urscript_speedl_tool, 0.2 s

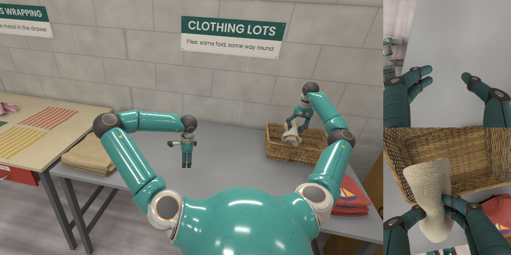R 592 610 1011, 4 100 4, 92 -2 -39, 16, tips 0 -37 145, 12 -4 144, -12 -4 145. L 0 673 819, -2 97 26, -9 -26 96, 53, tips 0 35 146, 12 -35 147, -12 -34 146. Base. Camera 828, 2 52 85, 100 -4 0

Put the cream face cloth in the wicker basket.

speedl(in_tool([0.000, 0.000, 0.000, 0.00, 0.00, 0.00]), a=5) # right
rq_move(252) # right
set_thumb([0.000, 0.000, 0.000]) # right
set_index([0.000, 0.000, 0.000]) # right
set_middle([0.000, 0.000, 0.000]) # right
speedl(in_tool([0.000, 0.000, 0.000, 0.00, 0.00, 0.00]), a=5) # left
rq_move(148) # left
set_thumb([0.000, 0.000, 0.000]) # left
set_index([0.000, 0.000, 0.000]) # left
set_middle([0.000, 0.000, 0.000]) # left
set_base([-0.009, -0.159, 0.15])
